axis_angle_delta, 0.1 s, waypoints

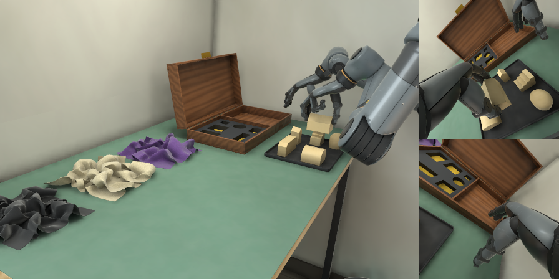R 497 -224 877, 0 0 -100, 100 0 0, 96, tips 17 -13 122, 29 106 123, 6 107 125, -18 107 121. L 364 -17 904, 0 -1 -100, -100 -2 0, 67, tips 17 -6 123, 27 -89 125, 6 -89 124, -14 -42 56. Base. Camera 73 1123 1224, 50 -80 -34, -84 -54 4

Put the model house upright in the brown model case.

right position: 0.0 0.0 0.0
left position: 8.8 3.5 0.8; rotation: 0.98 0.19 -0.01 0.1; gripper: 5.3; thumb: 0.0 -1.7 -0.1; index: -0.1 0.7 0.0; middle: 0.0 1.0 -0.1; ring: 0.0 0.0 0.0
